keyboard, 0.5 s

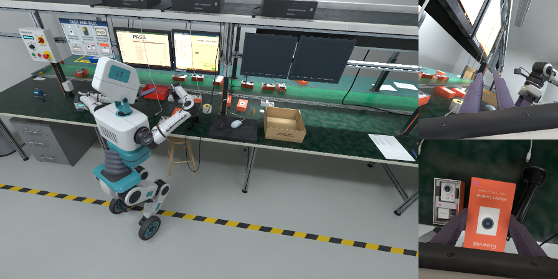R -220 951 1445, -3 99 17, 99 6 -16, 82. L -425 824 1599, 92 -36 14, -7 -51 -86, 22. Base. Camera 1838, 2 64 77, 100 -3 0

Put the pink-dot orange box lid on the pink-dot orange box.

R> d2 f7 w6 q1 l3 x5
